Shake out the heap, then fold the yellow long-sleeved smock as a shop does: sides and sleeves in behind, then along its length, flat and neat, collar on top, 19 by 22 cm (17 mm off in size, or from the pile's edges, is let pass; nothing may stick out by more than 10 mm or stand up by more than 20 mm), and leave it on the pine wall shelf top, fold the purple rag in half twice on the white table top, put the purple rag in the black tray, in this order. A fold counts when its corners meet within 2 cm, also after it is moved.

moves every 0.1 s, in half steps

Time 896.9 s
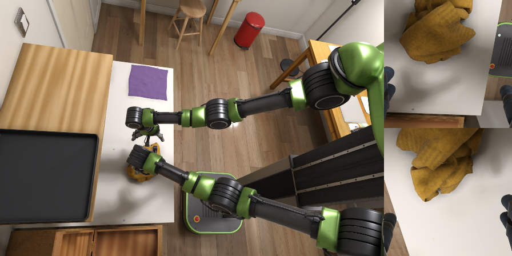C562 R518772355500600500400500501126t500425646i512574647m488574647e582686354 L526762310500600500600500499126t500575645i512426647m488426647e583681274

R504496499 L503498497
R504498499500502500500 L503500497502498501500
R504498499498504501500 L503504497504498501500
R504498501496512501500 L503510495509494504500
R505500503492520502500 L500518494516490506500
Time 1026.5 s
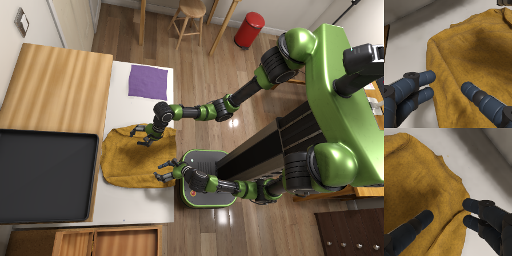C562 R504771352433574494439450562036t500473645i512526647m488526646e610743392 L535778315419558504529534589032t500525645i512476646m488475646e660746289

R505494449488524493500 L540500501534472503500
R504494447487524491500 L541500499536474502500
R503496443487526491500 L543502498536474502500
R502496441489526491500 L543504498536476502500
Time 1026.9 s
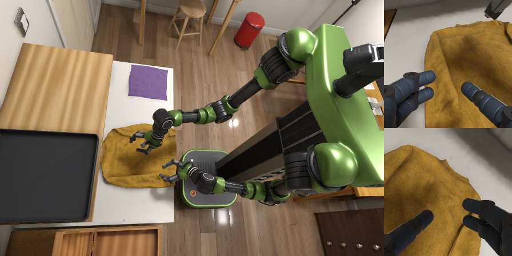C562 R504770343437577498446458573036t500473645i512526647m488526646e607742389 L542778315418557503514515598032t500525645i512476646m488475646e670743288

R502496441489526491500 L543506498537476504500
R504496439487526491500 L545506498538476504500
R504496439487526491500 L545506496538476504500
R503498437487526491500 L545506496538476502500
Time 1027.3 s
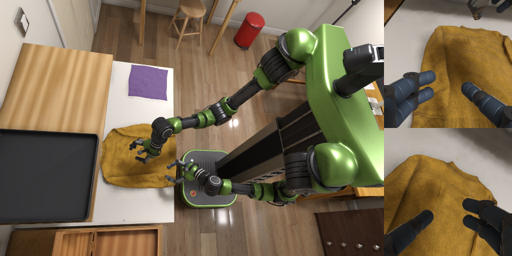C562 R504770333441581502456466583036t500473645i512526647m488526646e605741385 L549779314416554504501494600032t500525645i512476646m488475646e680740287

R503496437488524493500 L543508497536476502500
R504498439488524493500 L542510495536476502500
R504498439488526493500 L542510495538478502500
R502500439487526491500 L542510493540480501500
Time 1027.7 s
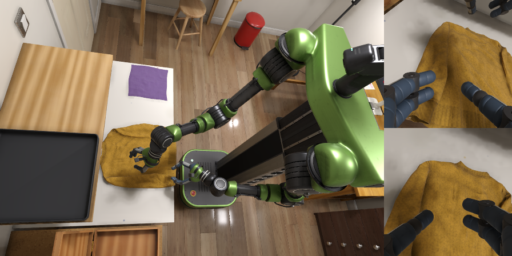C562 R505770322445583505468473591036t500473645i512526647m488526646e602738380 L555780313415553505488473595032t500525645i512476646m488475646e687736286

R503500437487526491500 L542510493540482501500
R501500437489526491500 L541512491540482501500
R503502437489526491500 L540514489540482501500
R503502437487526491500 L540514487542482501500
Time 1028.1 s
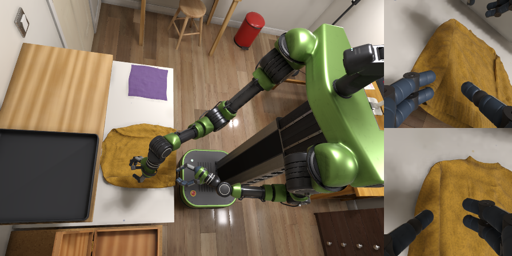C562 R505771312451587508481481596036t500473645i512526647m488526646e599735374 L562783312414551508479452585032t500525645i512476646m488475646e693732287

R504502439487526491500 L540514487541482499500
R503504443488524493500 L536512486537482500500
R503502449490520494500 L532512487534484501500
R504502462493516496500 L524510489525488501500
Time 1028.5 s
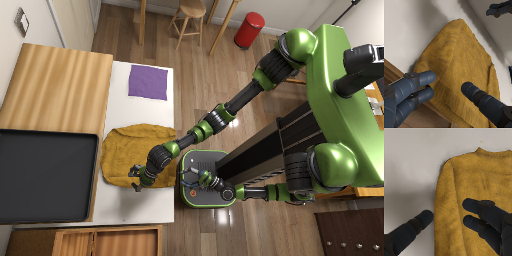C562 R505772302456589508493487599036t500473645i512526647m488526646e596732369 L567785309414549510471435570032t500525645i512476646m488475646e697729288

R503500474495510497500 L517506495517492502500
R503500487497506497500
R503500495498502499500 L506500500504498501500
R502498499
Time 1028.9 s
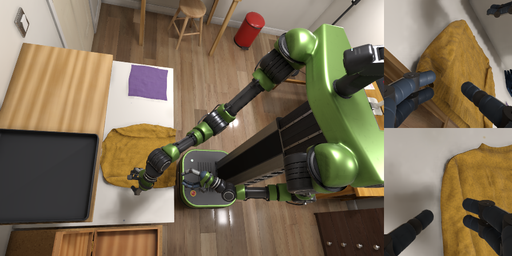C562 R505772300458590509497489599036t500473645i512526647m488526646e595730366 L569786309413548511470431566032t500525645i512476646m488475646e698729288

hold
hold
hold
hold
L501500504
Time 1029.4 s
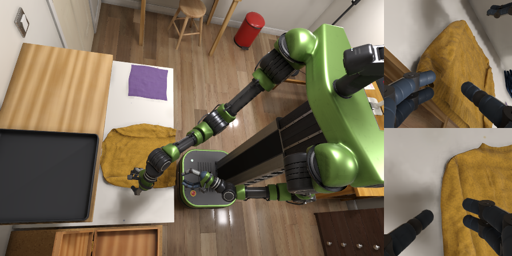C562 R505772300457590508497489599036t500473645i512526647m488526646e595731367 L569786309413548511470431566032t500525645i512476646m488475646e698729289

hold
hold
L503498503
hold
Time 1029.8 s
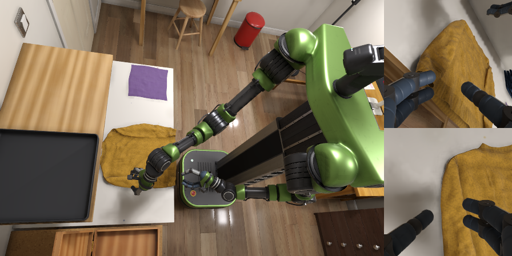C562 R505772300457590508497489599036t500473645i512526647m488526646e595731367 L569786309413548511470431566032t500525645i512476646m488475646e698729288

hold
hold
hold
R501508502e500510500 L501508502e500510500
R501524502e500526500 L502526501e500526500
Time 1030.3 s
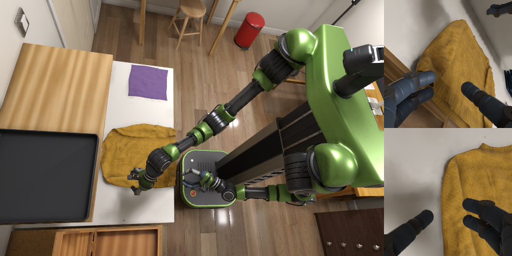C562 R505773300457590508497489599036t500473645i512526647m488526646e595731367 L569786309413548511470431566032t500525645i512476646m488475646e698729287

R503544503e500542500 L502544501e498544501
R503556503e502552501 L502558501e498552501
R502560501e502554501 L501560502e496556501
R502556501e500554500 L502558501e498556501
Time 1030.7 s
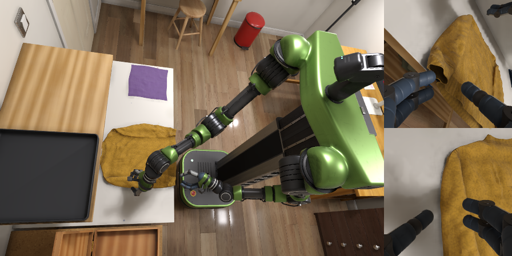C562 R505782300457590508497489599036t500473645i512526647m488526646e595738367 L569796309413548511470431566032t500525645i512476646m488475646e697737288

R502544501e499554498 L502546501e504552499
R502526501e499540498 L502528501e506538498
hold
hold
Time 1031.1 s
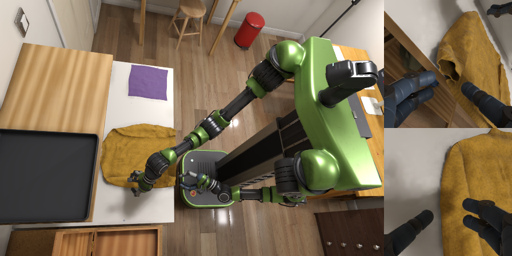C562 R505787300457590508497489599036t500473645i512526647m488526646e595746367 L569801309413548511470431566032t500525645i512476646m488475646e698743288

hold
hold
L499498498502500499500t500507500i500493500m500494500
L497496497503498497500
L493492491505498496500
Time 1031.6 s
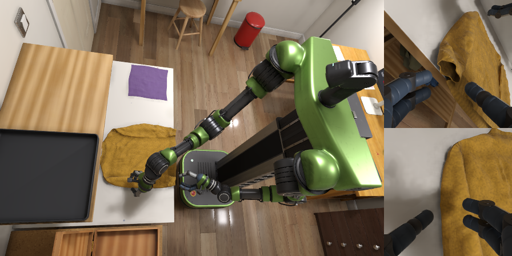C562 R505787300457590508497489599036t500473645i512526647m488526646e595746367 L569800309413549511469430565043t500531645i512471646m488471646e698744289

L490490486509496495500
L488490480513494494500
L486492479514494492500
L486494479514494492500
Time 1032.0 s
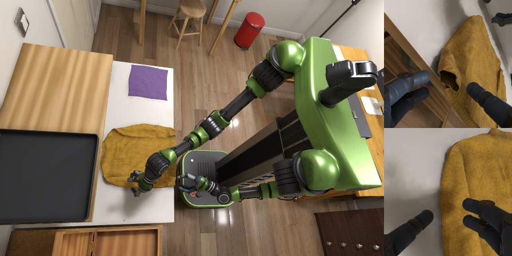C562 R505787300457590508497489599036t500473645i512526647m488526646e595746367 L566799305415551512465427559046t500532645i512469646m488470646e697744296

L486494481516492491500
L488496487514492492500
L490498492514494492500
L491506496
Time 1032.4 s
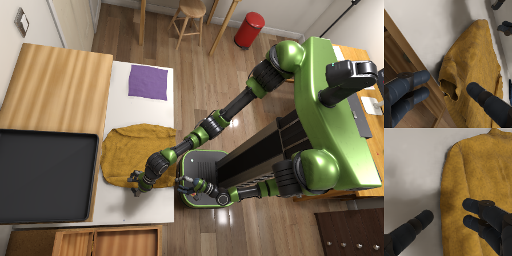C562 R505787300457590508497489599036t500473645i512526647m488526646e595746367 L564799303417554513459424551046t500532645i512469646m488470646e695745300

L493512498505498496500
L496522501
L496526501
L497528503
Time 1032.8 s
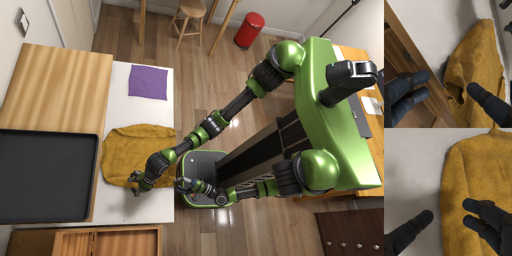C562 R505787300457590508497489599036t500473645i512526647m488526646e595746367 L563802303418555514458424549046t500532645i512469646m488470646e693747300

L497524503
L499520504504500499500
L500516508510502497500
L501512512513502496500
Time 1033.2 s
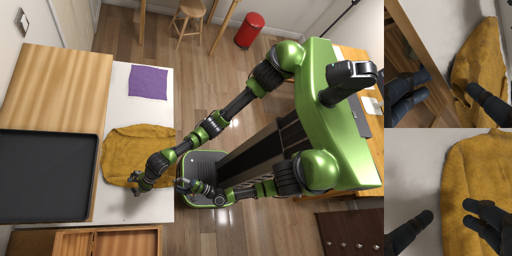C562 R505787300457590508497489599036t500473645i512526647m488526646e595746367 L563806304418555516457423547046t500532645i512469646m488470646e691748299

L501510518515502494500
L500508523515502494500
L501506527515502494500
L502504529513502496500
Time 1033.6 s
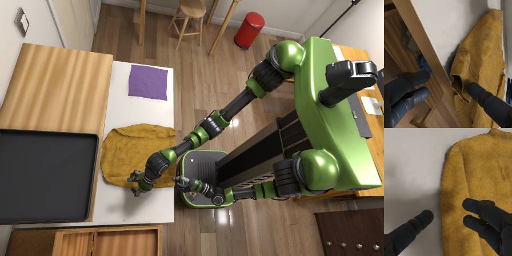C562 R505787300457590508497489599036t500473645i512526647m488526646e595746367 L562807307420556521455421541046t500532645i512469646m488470646e691749296

L502504529513502496500
L502502522510502497500
L502500516506502498500
L503498510504502499500
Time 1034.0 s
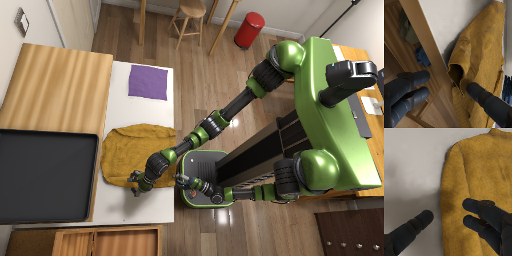C562 R505787300457590508497489599036t500473645i512526647m488526646e595746367 L563808311421556525454419537046t500532645i512469646m488470646e690749292

hold
hold
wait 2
L500500500t500506500i500494500m500494500
L499502496
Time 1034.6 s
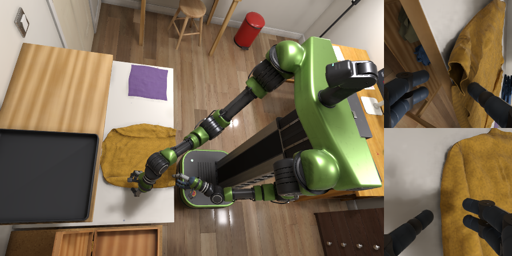C562 R505787300457590508497489599036t500473645i512526647m488526646e595746367 L562808311421556526454419537051t500535645i512467646m488467646e690749292

L498502494
L498502492i500497500
L498502492
L496502493
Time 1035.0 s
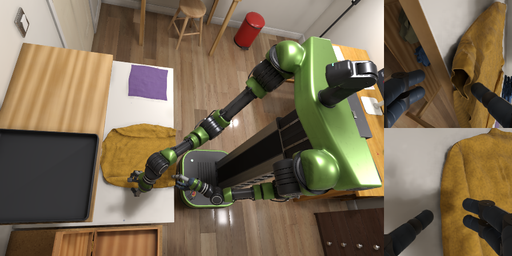C562 R505787300457590508497489599036t500473645i512526647m488526646e595746367 L562808309421556526454419537057t500538645i512463646m488464646e689750294

L497504497
L498508499
L500512500
L501514502
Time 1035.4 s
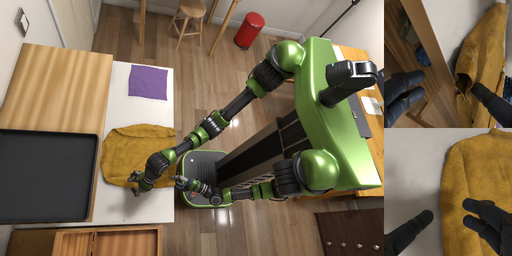C562 R505787300457590508497489599036t500473645i512526647m488526646e595746367 L561810309421556526454419537057t500538645i512463646m488464646e688750295

L501512502
L502510501
L505506503
L509502502
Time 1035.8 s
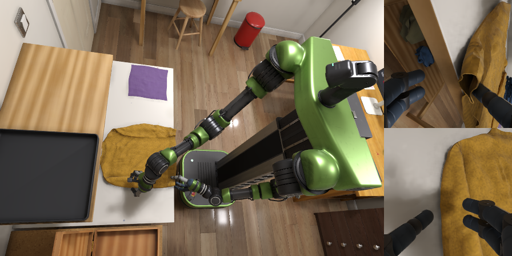C562 R505787300457590508497489599036t500473645i512526647m488526646e595746367 L561812309421556526454419537057t500538645i512463646m488464646e687751295

L511500503
L515498502
L519498501
L523498502
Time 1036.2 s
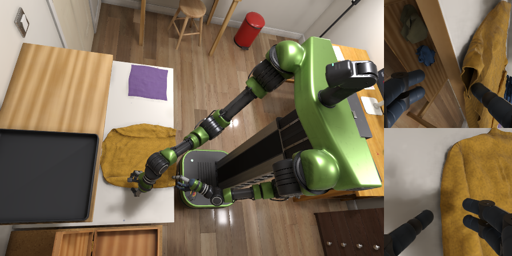C562 R505787300457590508497489599036t500473645i512526647m488526646e595746367 L564812309421556526454419537058t500538645i512463646m488464646e689750295

L521498502
L517500502
L513500501
hold
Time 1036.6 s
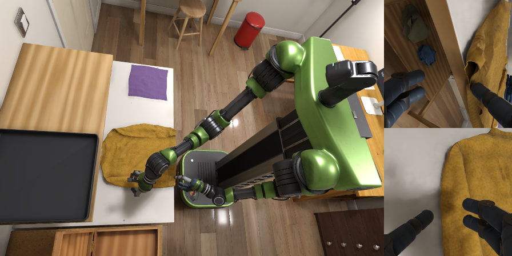C562 R505787300457590508497489599036t500473645i512526647m488526646e595746367 L566812309421556526454419537058t500538645i512463646m488464646e691749296

hold
hold
L499494502
L497490503
L492486502
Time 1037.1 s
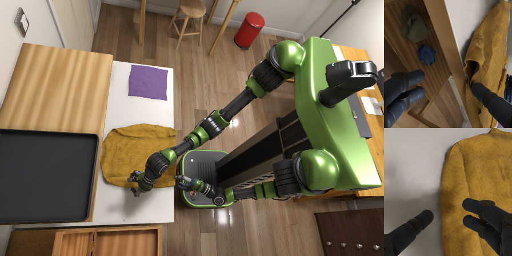C562 R505787300457590508497489599036t500473645i512526647m488526646e595746367 L566811309421556526454419537058t500538645i512463646m488464646e691748296

L488486503
L484488502
L480494501
L480500501
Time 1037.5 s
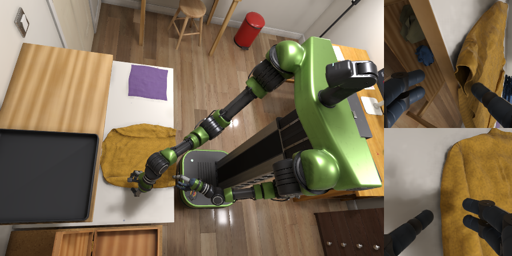C562 R505787300457590508497489599036t500473645i512526647m488526646e595746367 L563809309421556526454419537058t500538645i512463646m488464646e690749295

L484504500
L490508501
L494512502
L498516501
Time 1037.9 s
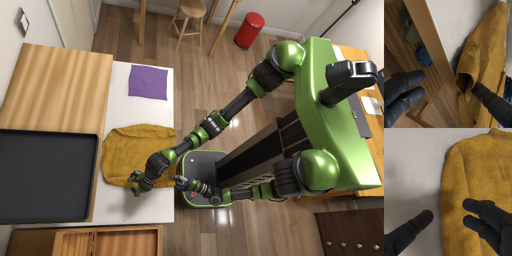C562 R505787300457590508497489599036t500473645i512526647m488526646e595746367 L561811309421556526454419537058t500538645i512463646m488464646e688751295

L501516502
hold
hold
hold
hold
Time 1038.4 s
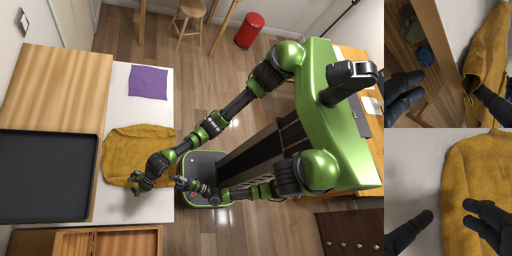C562 R505787300457590508497489599036t500473645i512526647m488526646e595746367 L561813309421556526455419537059t500539645i512463646m488464646e687751295

L502502501
L504502501t500498500
L509502502
L513500503
L515500502t500497500
L517500502t500496500
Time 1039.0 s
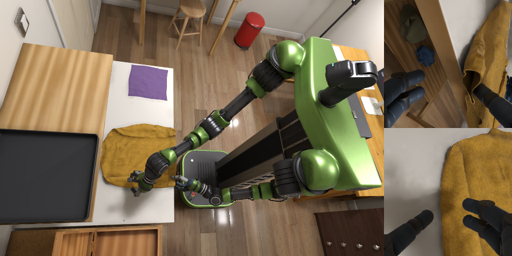C562 R505787300457590508497489599036t500473645i512526647m488526646e595746367 L562813309421556526455419537059t500540645i512463646m488464646e688751295

L517500502
L517500502
L515502502t500496500
Lt500495500
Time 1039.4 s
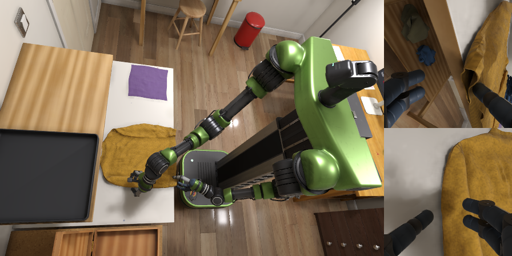C562 R505787300457590508497489599036t500473645i512526647m488526646e595746367 L565813309421556526455419537059t500540646i512463646m488464646e689750295

L507500502
hold
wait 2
Lt500495499
R499500502t500502500i500498500m500498500 Lt500499499i500505500m500505500
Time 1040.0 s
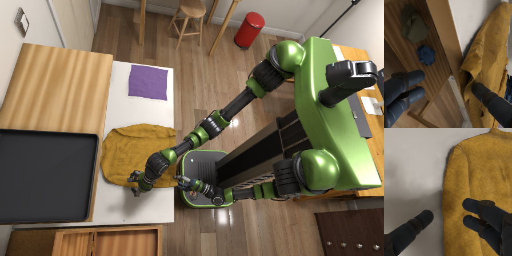C562 R505787300457590508497489599035t500473645i512526647m488526646e595746367 L565813309421556526455419537058t500538646i512463646m488464646e690749295

R496502501t500506499i500495499m500496499 L502498501
R490506501501502498500t500501500i500499500m500499500 L502496501t500500501i500505500
R484510500502502493500t500499500m500501500 L502490501t500500501i500505500m500504500
R477516500502502491500 L502486501i500501500m500501500
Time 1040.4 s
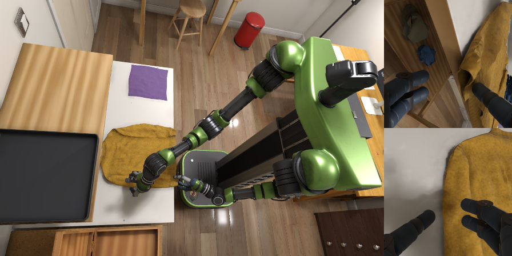C562 R503788300459591509497489599032t500475645i512524647m488524646e593744366 L566812309421556526454419537053t500539646i512469646m488469646e690749295

R471522502501502489500 L502482501t500491498i500505499m500505499
R471526502503502489500 L502482501t500497499i500503500m500503500
R473528501503502487500 L501484502t500495500
R477530500503500487500 L501484502t500496501
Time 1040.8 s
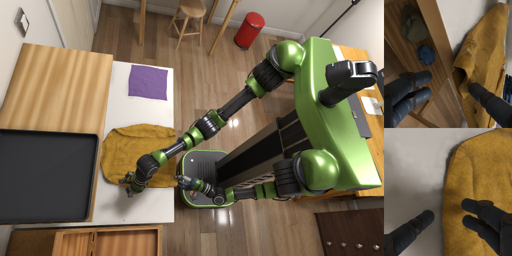C562 R498793300466593511497487599033t500474645i512525647m488525646e587739363 L566809309421556526454419537045t500534645i512472646m488472646e691748296

R480530501503500487500 L501488502
R484532502501502489500 L502490499t500495500i500505500m500504500
R486534502 L502492499t500494500
R492534502501500496500 L501494498m500504500
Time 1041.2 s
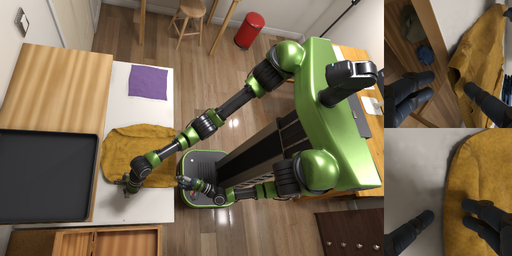C562 R495799300471595512497486599033t500474645i512525647m488525646e581732360 L566808309421556526454419537035t500527646i512476646m488475646e692748296

R495532504 L501496498t500496499
R497526503500500500500 L501496496t500489496i500508498m500508498
R499520504 Lt500496499i500502500m500501500
R501512502 Lt500493498i500506499m500505499
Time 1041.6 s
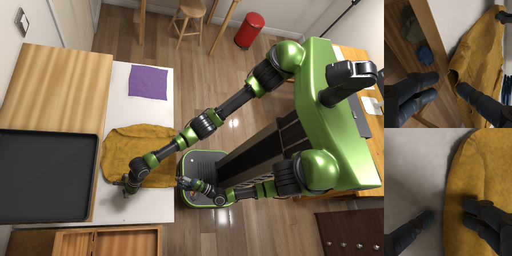C562 R495803300472595513497486599033t500474645i512525647m488525646e579730359 L565807308421556526454419537023t500520644i512480646m488480645e692748298

L502500499t500504502i500496501m500497501
hold
Rm500500501 Lt500505502i500496501
hold
Rt500499501
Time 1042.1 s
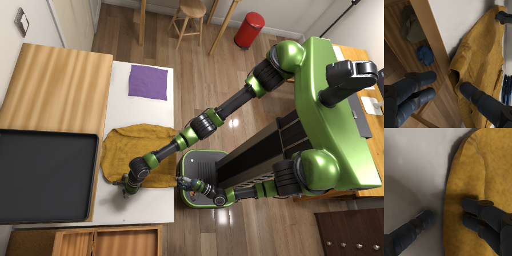C562 R495803300472595513497486599033t500475645i512525647m488525647e579729359 L566808308421556526454419537029t500524646i512477647m488477646e692748298

Rt500501501i500498500m500498500 L501498502
Rt500504499i500496499m500496499 L501496502t500496499i500503499m500502500
Rt500511497i500491498m500491498 L499494504t500497500i500503500
R501502504t500520492i500485495m500484495 Lt500494498i500504499m500503499
R501500504t500520492i500484495m500483495 L499494504t500487495i500510497m500510497
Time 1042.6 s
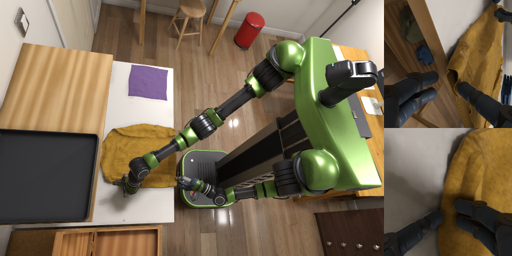C562 R495804300472595513497486599007t500489641i512514644m488514644e579729359 L565807308421556526454419537022t500519644i512481646m488480646e692748298

Rt500519491i500484494m500483494 L501494504t500497501i500504501m500504501
R503498503t500490506i500507504m500506504 L499492504t500499502i500502501
R503498503t500495505i500502503m500502503 Lt500502503i500501502m500501502
Rt500505500i500494499m500494499 L499494504t500496499i500504499m500504499
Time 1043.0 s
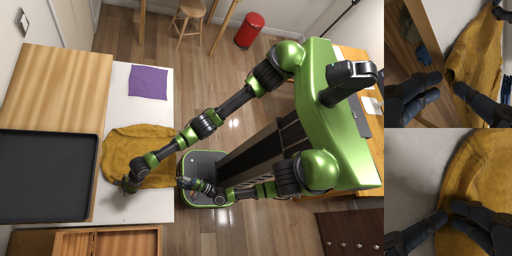C562 R495804300472595513497486599001t500492642i512511645m488510644e579730359 L565806309421556526454419537014t500516645i512485647m488484647e692748297

R501498504t500517492i500485494m500486494 L499494504t500486494i500512496m500512496
Rt500517490i500484493m500485493 L499494504t500496500i500504500m500505500
R502498506t500513493i500488495m500488495 L499494502
Rt500508496i500492497m500492497 L499494504t500497499i500503499m500503499
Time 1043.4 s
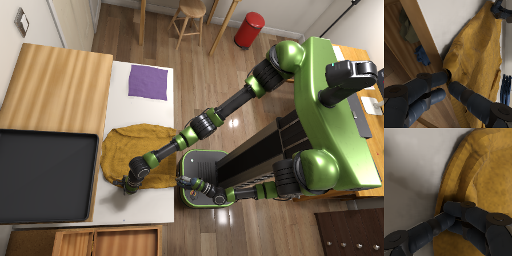C562 R495804301472595513497486599000t500499639i512503642m488504642e579730360 L564805309421556526454419537002t500510644i512490646m488490646e692748296

Rt500492507i500504505m500504505 L499492504t500483491i500514494m500514494
Ri500503504m500503504 L499492504t500474484i500521489m500521489
R501498504t500495505i500501503m500501503 L499494504t500480488
Rt500501502i500496501m500498501 L499494504i500518491
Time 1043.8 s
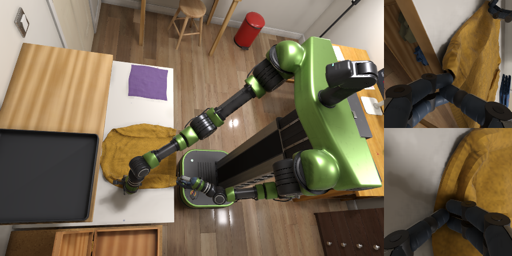C562 R495804301472595513497486599000t500493645i512506647m488505646e579730360 L564804310421556526454419537000t500499639i512498643m488498643e692748295

Rt500504501i500495500m500497501 Lm500514493
R501500504t500505500i500494500m500496501
Rt500504498i500496498m500498499
Rt500516492i500487494m500489495 Lt500485491
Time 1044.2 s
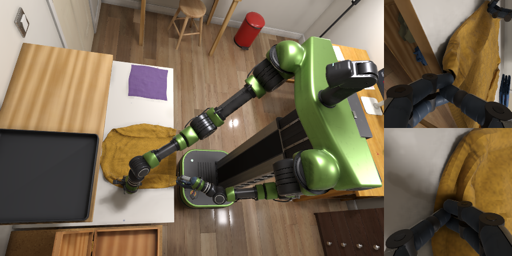C562 R495803301472595513497486599000t500495646i512503647m488503647e579730360 L564804310421556526454419537000t500499639i512498643m488498643e692748294

Rt500526484i500479488m500481489 Li500515492
Rt500530480i500475486m500477487
Rt500527481
Rt500524483i500478487
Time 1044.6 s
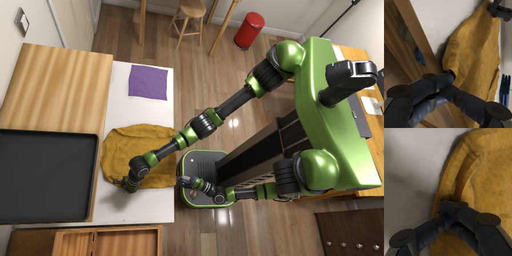C562 R494804301472595513497486599000t500502643i512497645m488499645e579730360 L564804310421556526454419537000t500499639i512498643m488498643e692748294

Rt500522484i500481488
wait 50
Rt500521485i500482489m500482489 L503498503
Rt500510492i500493494m500492494 L504496507t500495497i500506497m500505497
Rt500488500i500514500m500512500 L506494513499502498500t500515504i500488502m500488502
R502498501t500474503i500528502m500519502 L505492519t500524506i500477503m500476503
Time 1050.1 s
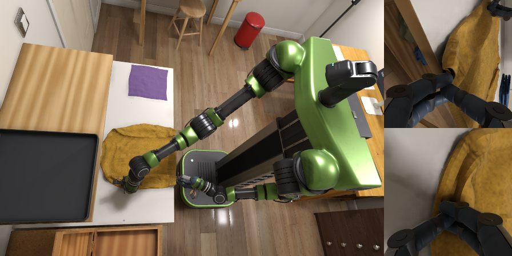C562 R495804301472595513497486599000t500500641i512499644m488501644e579731360 L564804311422556526454419537000t500501640i512496644m488496643e693747293

Rt500476504m500527503 L506492523498502499500t500525505i500477502m500476503
R502496501t500476505i500523503m500521503 L508494529497504497500t500520503i500483502
Rm500516501 L507494531
R505496503t500492501m500511500 L505496534499504496500
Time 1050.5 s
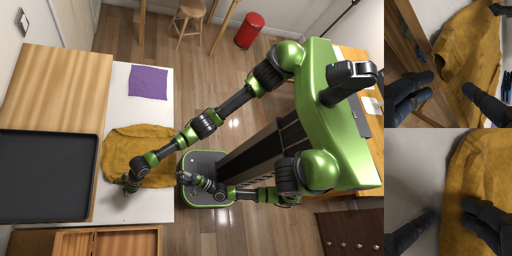C562 R495803301472595513497486599031t500476645i512526647m488524646e579731360 L565803315423558527454420539037t500527645i512473647m488473646e694747285

Rt500493500m500508500 L503498534499504496500
R503496503t500494500m500506500 L501502535499506496500
R503494503m500503500 L500506537499508498500
R503492503m500501500 L501510539499508498500
